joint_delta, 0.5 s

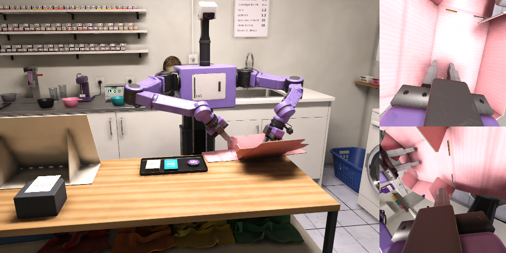R joints 85 45 80 112 -62 -49 71, 445 -3 916, 0 67 -75, -4 -74 -67, 0. L joints 84 46 83 90 -53 -74 -34, 538 137 879, -2 -42 -91, -100 5 -1, 28. Torso joints 746. Base. Camera 1702 -527 1384, -93 24 -28, 26 97 -1

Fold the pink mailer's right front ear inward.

R509472482500473528526500 L493494497493498504495500 B500500500
